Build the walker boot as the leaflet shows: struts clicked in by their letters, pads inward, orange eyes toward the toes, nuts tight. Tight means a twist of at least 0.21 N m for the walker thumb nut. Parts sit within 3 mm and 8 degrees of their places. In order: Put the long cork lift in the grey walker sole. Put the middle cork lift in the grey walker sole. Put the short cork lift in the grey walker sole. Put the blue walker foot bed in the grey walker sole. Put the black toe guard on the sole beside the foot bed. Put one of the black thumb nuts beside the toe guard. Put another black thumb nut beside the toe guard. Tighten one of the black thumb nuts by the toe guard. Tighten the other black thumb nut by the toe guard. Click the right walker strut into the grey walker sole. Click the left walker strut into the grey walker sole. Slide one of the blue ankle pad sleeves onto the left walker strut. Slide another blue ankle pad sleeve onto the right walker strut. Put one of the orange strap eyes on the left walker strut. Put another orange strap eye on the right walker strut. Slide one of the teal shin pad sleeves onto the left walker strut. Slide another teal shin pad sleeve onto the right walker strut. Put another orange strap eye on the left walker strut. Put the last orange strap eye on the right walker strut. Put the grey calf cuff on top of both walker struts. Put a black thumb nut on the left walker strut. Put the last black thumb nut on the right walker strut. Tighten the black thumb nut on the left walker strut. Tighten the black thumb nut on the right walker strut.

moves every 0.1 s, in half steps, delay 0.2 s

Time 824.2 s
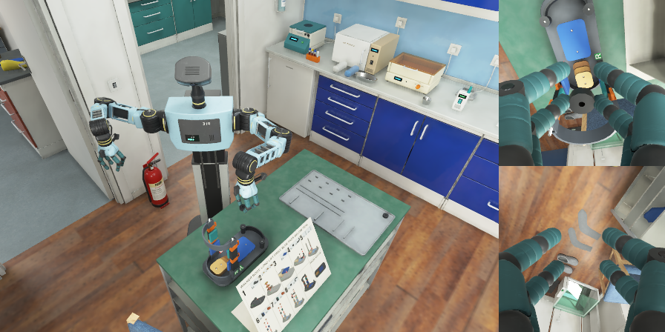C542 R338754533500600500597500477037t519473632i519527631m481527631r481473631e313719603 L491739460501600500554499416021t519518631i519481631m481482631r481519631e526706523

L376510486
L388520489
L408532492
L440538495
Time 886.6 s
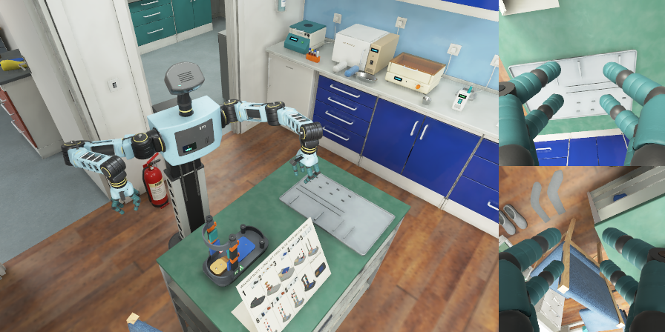C542 R378754467500600500591500541037t519473632i519527631m481527631r481473631e317718506 L558732500500600500435500576038t519527631i519473631m481473631r481527631e527701569

B501500532
B501500520
hold
hold
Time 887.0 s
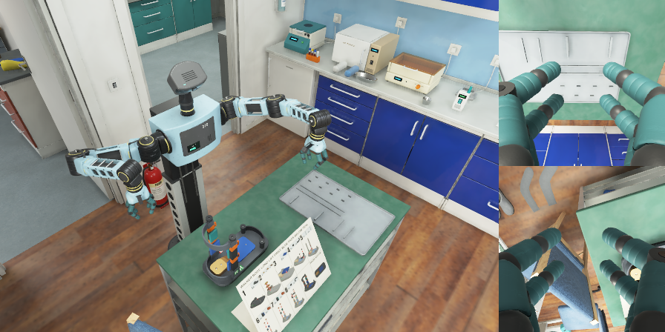C542 R390754464500600500586500550037t519473632i519527631m481527631r481473631e324718498 L566732516500600500427500568038t519527631i519473631m481473631r481527631e528701579

hold
hold
hold
hold
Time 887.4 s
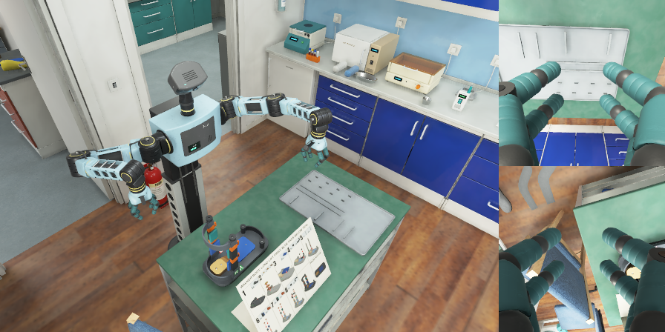C542 R392754463500600500586500552037t519473632i519527631m481527631r481473631e325718496 L566732518500600500426500567038t519527631i519473631m481473631r481527631e528701580

R502486504500496500500e502490496 L498488502500498500500
R504474502500490500500t500501500m500499500r500501500e504482492 L492480498500494502500t500495500i500505500m500505500r500495500
R512460501500472500500t500505499i500495499m500494499r500506499e511476480 L473484485502480504500
R520456499500450500500t500502500i500497500m500497500r500503500e519474469 L453502472504464508500t500495500i500505500m500505500r500495500
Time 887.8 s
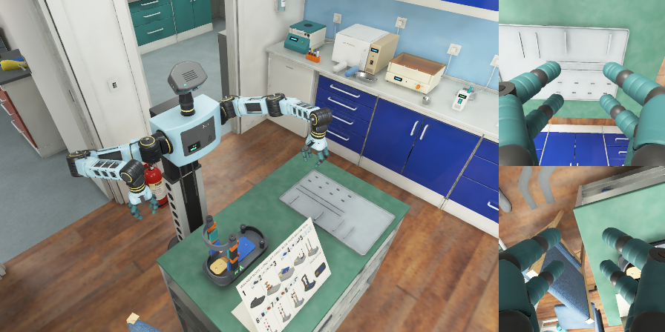C542 R392753463500600500585500552037t519473632i519527631m481527631r481473631e325718496 L566731517500600500426500567038t519527631i519473631m481473631r481527631e528701580

R530464497500430500500t500505499i500494499m500494499r500506499e522480461 L434532457506448510500t500499500i500501500m500501500r500499500
R536474498500418500500t500499500i500500501m500501500r500499500 L422558446505438512500t500495499i500508498m500508498r500492498
R540484498500414500500m500501500r500499500 L413576440505434514500t500499500i500501500m500501500r500499500
R540488498500412500500t500498500 L411584440503430516500t500495499i500508498m500508498r500492498
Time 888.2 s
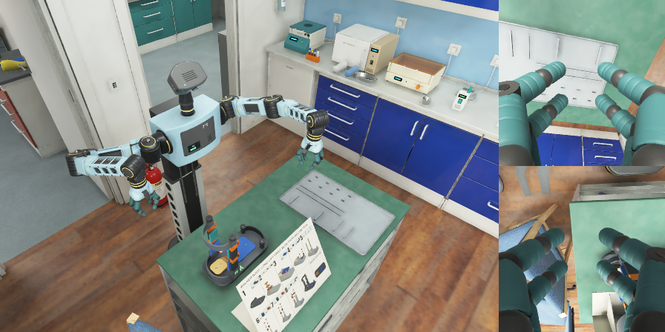C542 R395747463500600500567500574029t519477631i519523630m481522631r481478631e328714493 L559733512495600502414495550028t519522631i519477631m481478631r481522631e525700575

R540492498500412500500i500501500 L409586442503430516500t500501501i500499501m500499501r500501501
R540494498498410498500 L409586442501428516500
R540494498498410498500 L409586442499428518500t500501501r500503501
R540494498498410500500 L411586442497428518500
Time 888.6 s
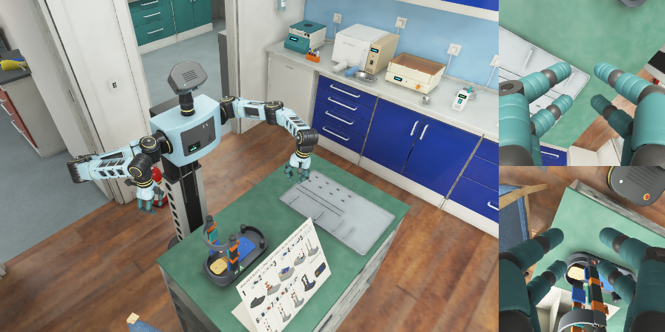C542 R403745461500600501517500599032t519476631i519524631m481524631r481476631e334716482 L543748500486599501401486509022t519520631i519481631m481482631r481518631e525708571

R540492498500412500500 L411586442495428518500
R540494498500412500500 L411586442493430516500
R540494498500412500500 L409588442491430516500
R540494500500410500500 L407586442489430516500
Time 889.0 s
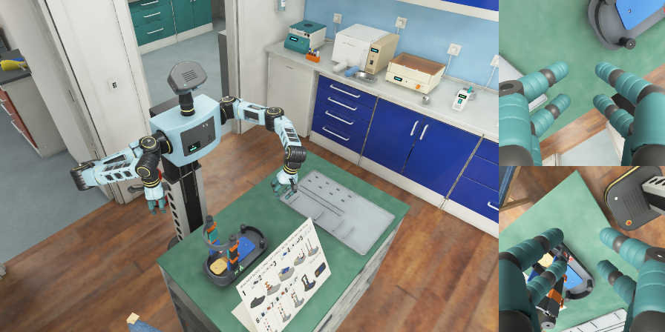C542 R409744461500600500473500596032t519476631i519524631m481524631r481476631e338717477 L530760491479598494406478474024t519520632i519480631m481480631r481520631e525714570

R540492500498410500500 L407586442489428516500
R540492498498412498500 L409586442487428513500
R540494498500412498500 L409588442485428513500
R540494498500412498500e545508472 L409588442483428511500
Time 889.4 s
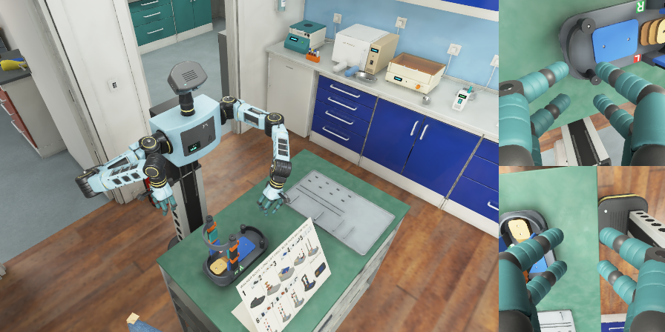C542 R416743460499600500425500566032t519476631i519524631m481524631r481476631e347720469 L513777479477595479429469437024t519520632i519480631m481480631r481520631e525723568

R540494498500410500500 L407588442484430509500
R540494498498410500500 L410588446484432509500
R540494498498410500500 L422590454486444507500
R540494498498412498500 L440586465488456505500
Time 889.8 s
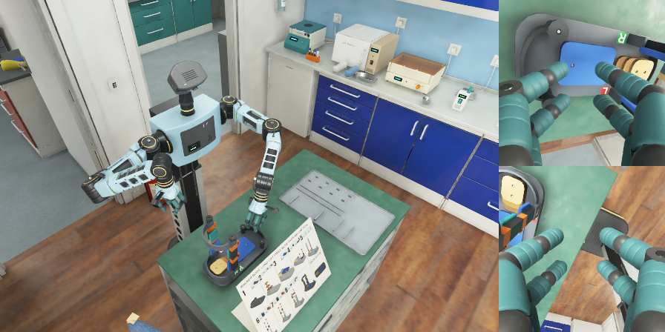C542 R423742459499600500402499521032t519476631i519524631m481524631r481476631e355722464 L499791469484592464461460417024t519520632i519480631m481480631r481520631e521728564

R540492498500412498500e535484484 L463572478492472504500e471528479
R540492498500412500500e533484485 L480552491494484502500
R540492498500410500500e537484486 L494530498
R540492500498410500500e539490486
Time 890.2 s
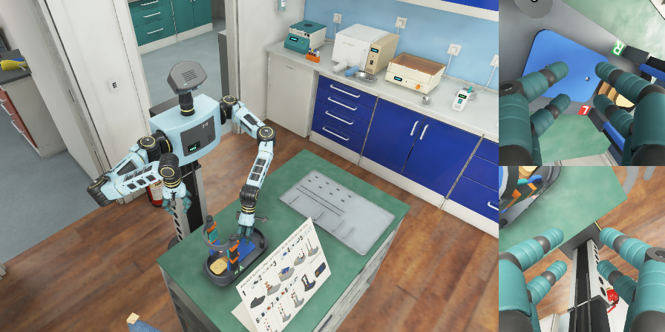C542 R429742458500600500403500477032t519476631i519524631m481524631r481476631e360721462 L491803463489590457478455413024t519520632i519480631m481480631r481520631e516733560

R540492500498410498500e535494488
R538494498500412498500e539496488
R538494498500412498500e537494490
R540494498500412500500e534482492
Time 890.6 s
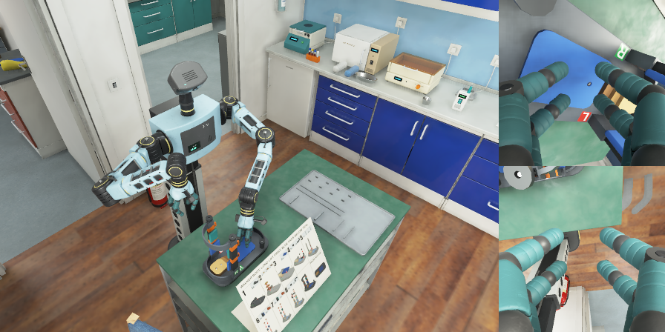C542 R435741457499600500426500432032t519476631i519524631m481524631r481476631e366719459 L491806463490589456480454413024t519520632i519480631m481480631r481520631e515734559

R540494498498410500500e528470495
R540492498500410500500e526462497
R540492498500410498500e530468497
R538492498500412498500e530474497
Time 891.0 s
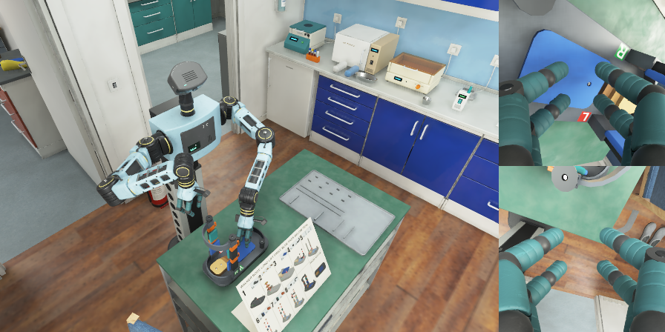C542 R443740456499600500475500403032t519476631i519524631m481524631r481476631e373715458 L491806463490589456480454413024t519520632i519480631m481480631r481520631e515734559

R540492498498410498500e534478498
R538492498498410498500e534482498
R540496498498410498500e536486498
R540500500500412500500
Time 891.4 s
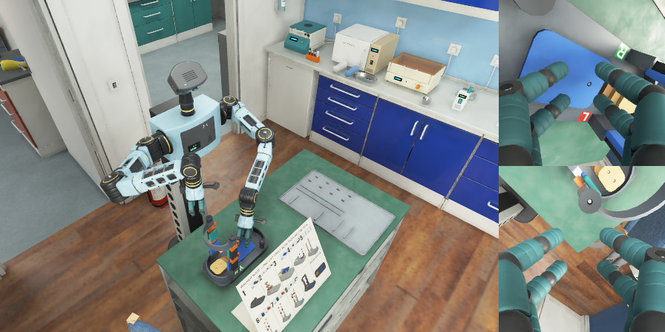C542 R448739455500600500519500402032t519476631i519524631m481524631r481476631e376712458 L491806463490589456480454413024t519520632i519480631m481480631r481520631e515734559

R538512498500416500500
R534524500500424500500
R524534499500444500500
R514536503500466498500
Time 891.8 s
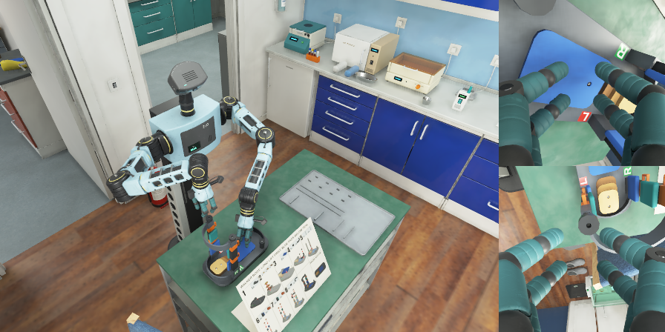C542 R456740454499600500567501426032t519476631i519524631m481524631r481476631e383710457 L491806463490589456480454413024t519520632i519480631m481480631r481520631e515734559

R506524502498484498500
hold
R500502504
hold
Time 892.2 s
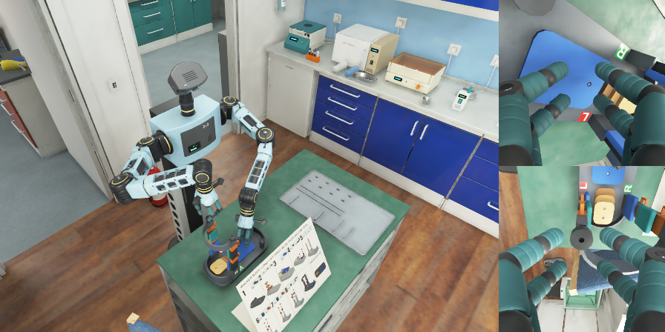C542 R457745454500600500578500437032t519476631i519524631m481524631r481476631e384712457 L491806463490589456480454413024t519520632i519480631m481480631r481520631e515734559

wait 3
R500498504
R502498506
hold
hold
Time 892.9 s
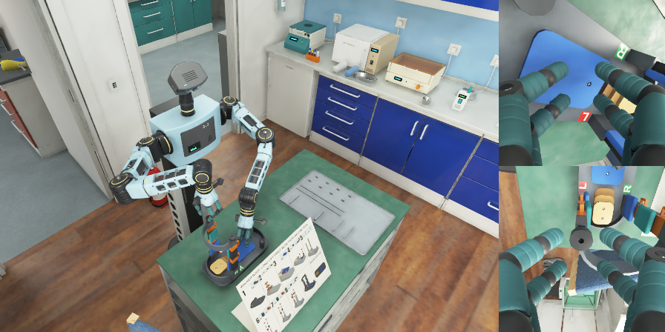C542 R457745454500600500578500437032t519476631i519524631m481524631r481476631e384712457 L491806463490589456480454413024t519520632i519480631m481480631r481520631e515734559

hold
R500498504
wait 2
L500506504
L500514504
L498526502
L498532502
